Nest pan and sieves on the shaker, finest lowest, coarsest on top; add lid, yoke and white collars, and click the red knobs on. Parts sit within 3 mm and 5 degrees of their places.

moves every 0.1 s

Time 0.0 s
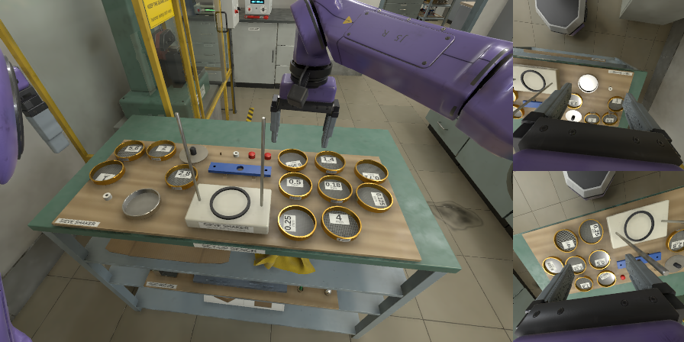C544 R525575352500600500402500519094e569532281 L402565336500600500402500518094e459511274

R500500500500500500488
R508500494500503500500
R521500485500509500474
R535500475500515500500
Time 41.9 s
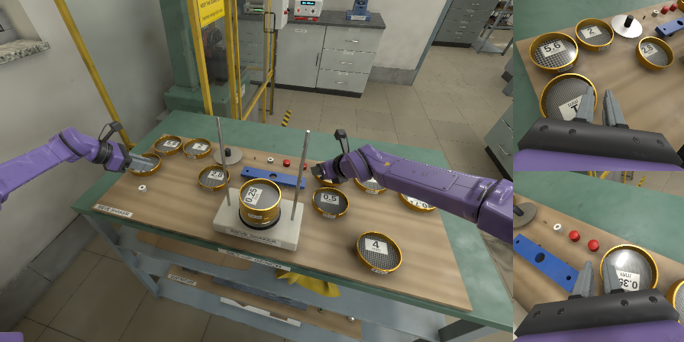C544 R552632390473571566592500538020e603567283 L413632396558571540557500418020e385572293

R501513500
R501516500
R500514500
R500509500
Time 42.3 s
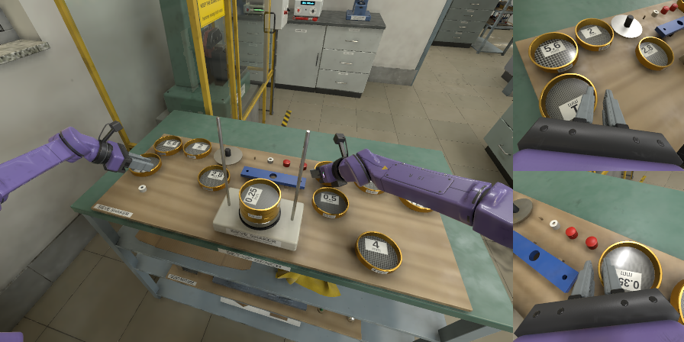C544 R552636390473571566592500538020e603569283 L413632396558571540557500418020e385572293

hold
R500501500
R500501500500500500480
hold
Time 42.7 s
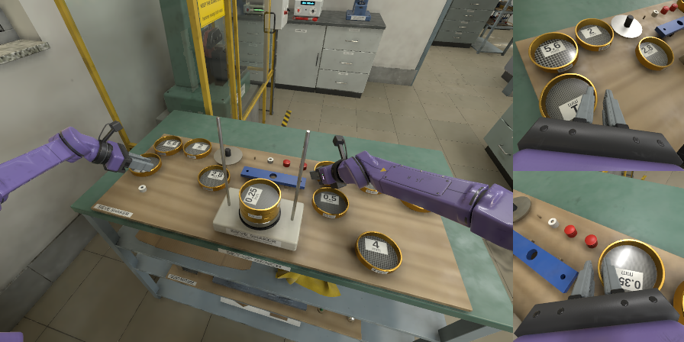C544 R552637390473571566592500538019e603570284 L413632396558571540557500418020e385572293

R500500500
hold
hold
hold
R500485498
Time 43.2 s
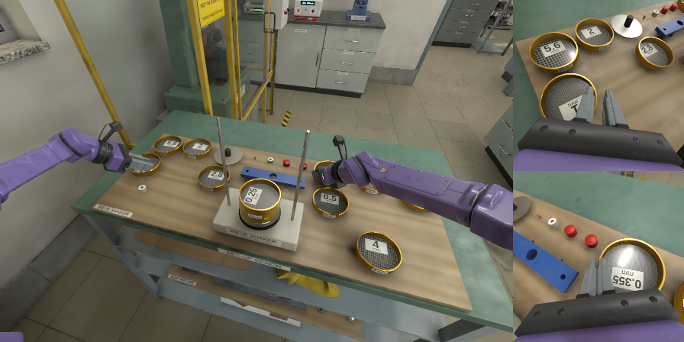C544 R552637390473571565592500538005e603570284 L413632396558571540557500418020e385572293

R498471494
R494461479
R489461461
R485467446
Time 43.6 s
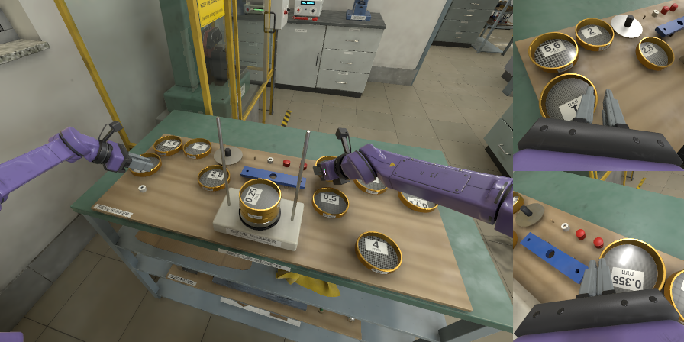C544 R550626383473570566592500538005e606563280 L413632396558571540557500418020e385572293

R483474437
R481480433
R480482431
R480483430
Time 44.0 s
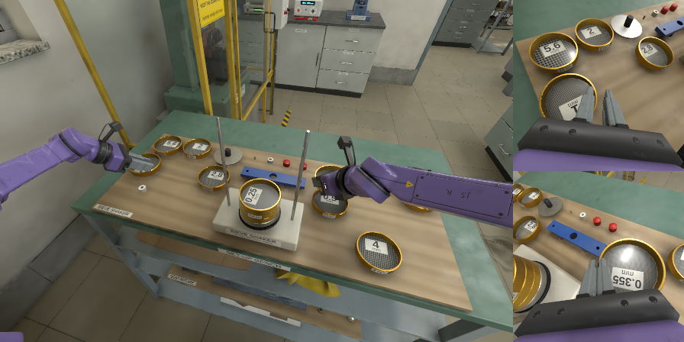C544 R544619363473570566592500538005e613555270 L413632396558571540557500418020e385572293

R480482430499499500500
R478482431
R475482432
R471483434
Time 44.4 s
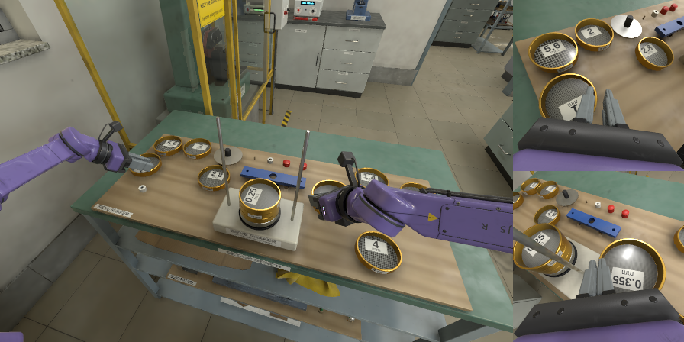C544 R537614341473571565592500539005e618551262 L413632396558571540557500418020e385572293

R467483436
R461482440
R456482445 L500500500
R447482458
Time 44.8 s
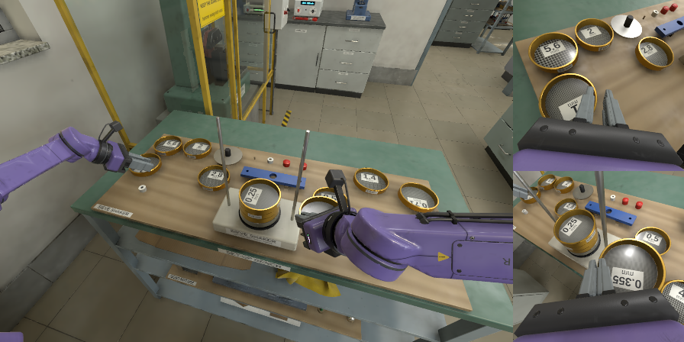C544 R524608323473571565592500539005e616545261 L413632396558571540557500418020e385572293

R439483472
R434485492500499500500
R433488509
R439492527
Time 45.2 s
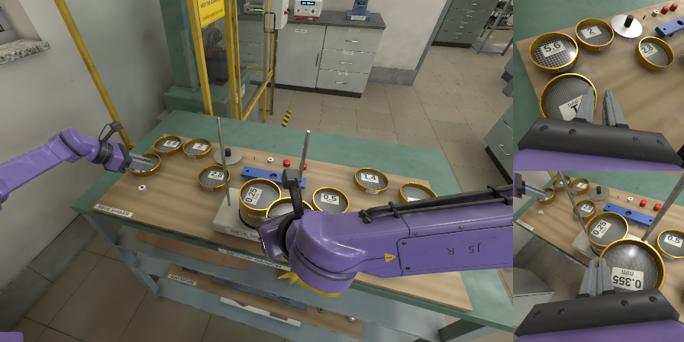C544 R505603321473571565592499539005e600537272 L413632396558571540557500418020e385572293

R447495542
R461498553
R473499557
R485503549
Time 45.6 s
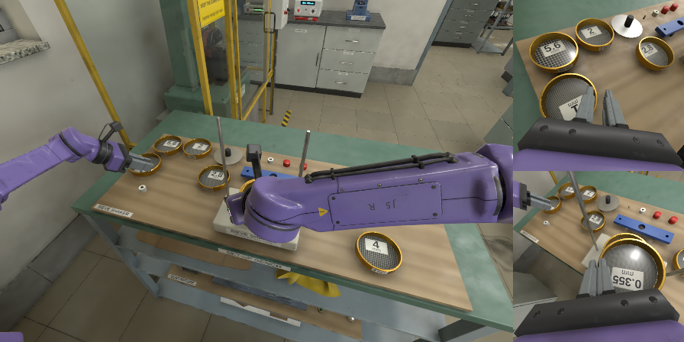C544 R492603337473571565592500539005e586539281 L413632396558571540557500418020e385572293

R493507537
R499507522
hold
hold
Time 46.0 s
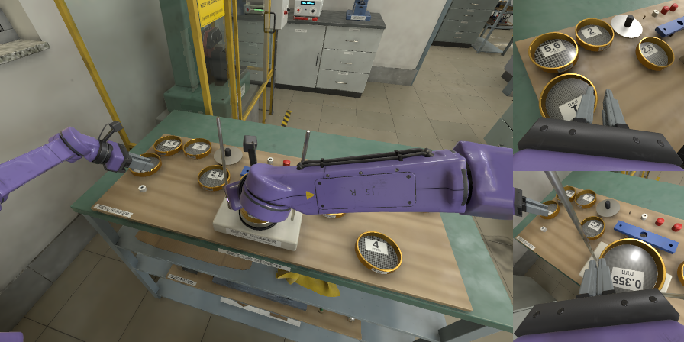C544 R491605344472571565592500539005e583542284 L413632396558571540557500418020e385572293

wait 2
R500500500
hold
R500503500
R501506500
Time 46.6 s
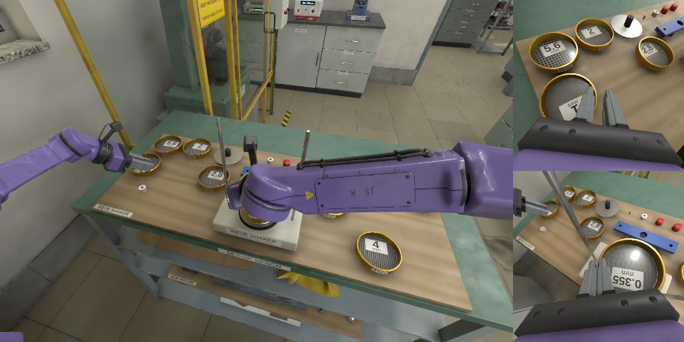C544 R491605345472571565592500539005e583542284 L413632396558571540557500418020e385572293

R501508500
R501509499
R500507499
R500505499500499500515
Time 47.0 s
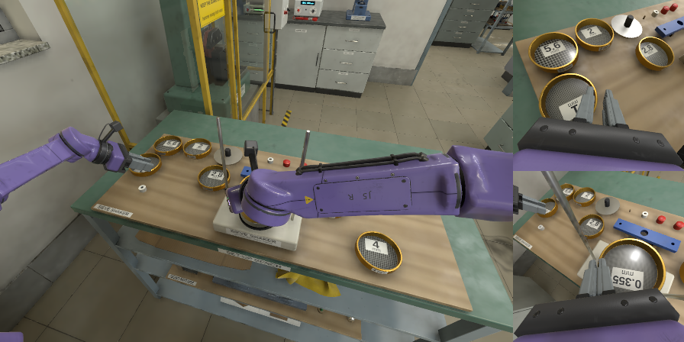C544 R491608344472571565592500539007e583543285 L413632396558571540557500418020e385572293

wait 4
R500500500
hold
hold
R502486497
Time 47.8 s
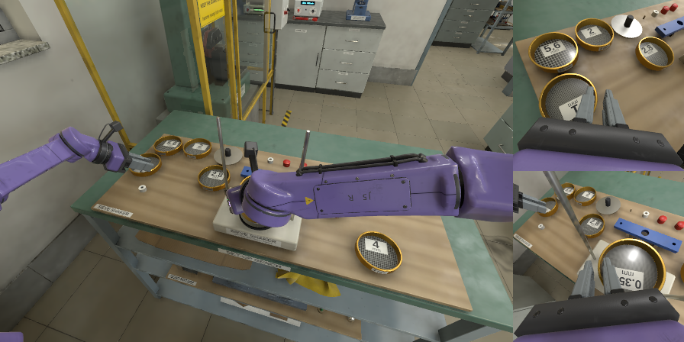C544 R491608344472571565592500540020e583544285 L413632396558571540557500418020e385572293

R507474493
R524473485
R542482478500501500500
R556495472
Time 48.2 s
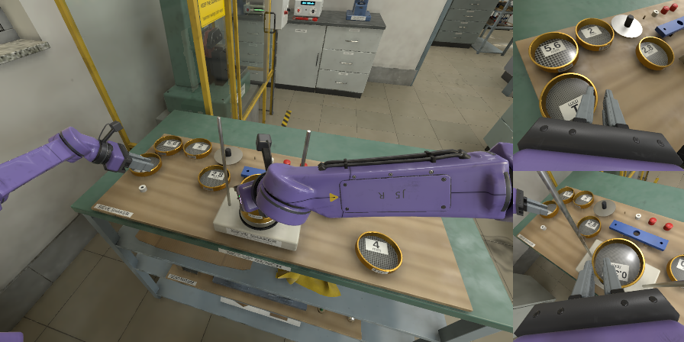C544 R499601340472570565592500540020e590540281 L413632396559571540557500418020e386572293

R562505471
R563516472
R561524477
R560530489
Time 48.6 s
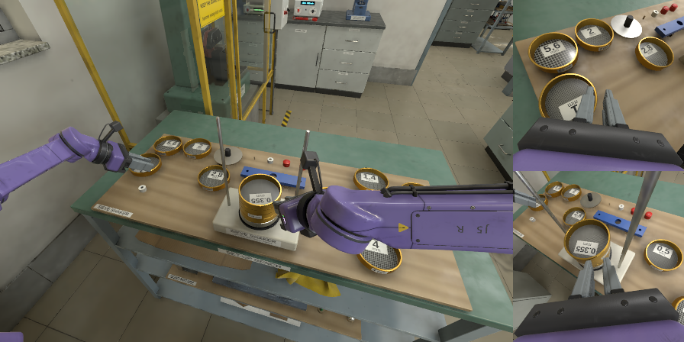C544 R518605332472570565592500539020e608543269 L413632396558571540557500418020e385572293

R559533503
R556535519499501499500
R550535532
R540534544
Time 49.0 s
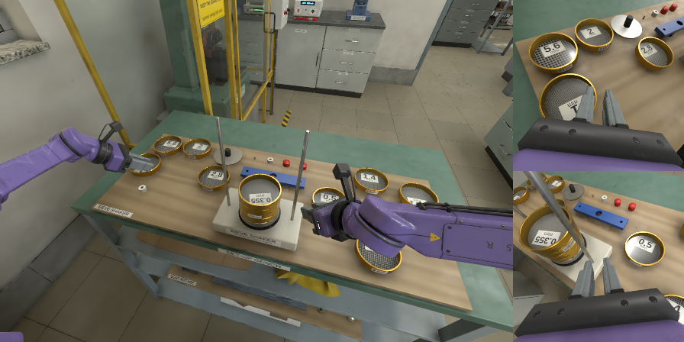C544 R535616337472571565592500539020e619551261 L413632396558571540557500418020e385572293

R531533552500501500500
R523534554
R519534552
R514531540
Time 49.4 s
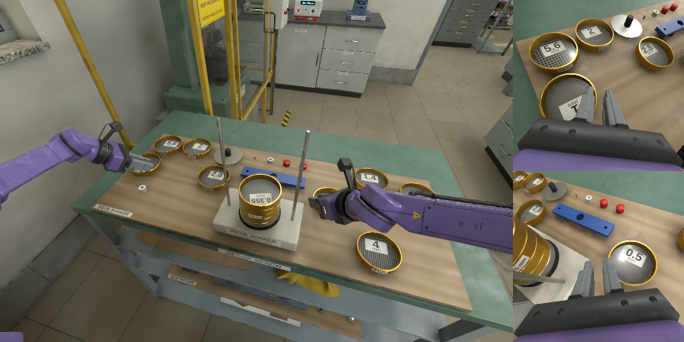C544 R543626354473571565592500539020e618557266 L413632396558571540557500418020e385572293

R509525527
R504516514
hold
hold
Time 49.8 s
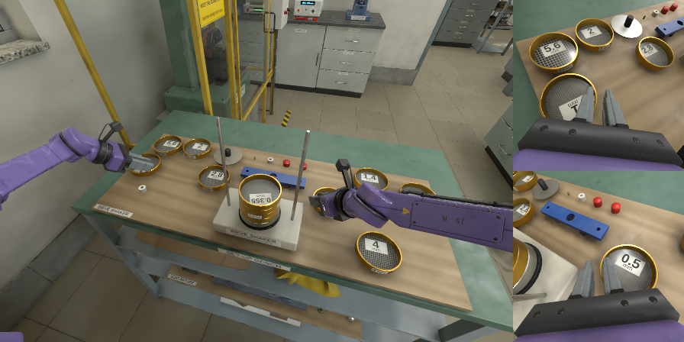C544 R545632359473571565592500538020e616560269 L413632396558571540557500418020e385572293

hold
hold
R500507500
R500514500
R500516500
